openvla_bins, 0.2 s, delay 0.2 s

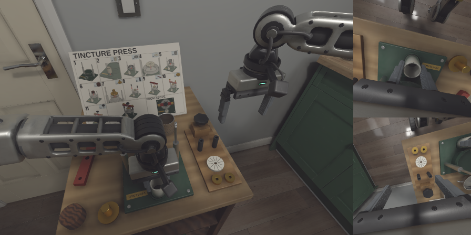R 174 -10 450, 0 73 68, -97 17 -19, 110. L -53 186 474, 0 74 67, -97 18 -19, 39. Base. Camera 1316, 0 -73 -68

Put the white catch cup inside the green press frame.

128 128 128 128 128 128 255 128 128 128 128 128 128 67 128 128 128
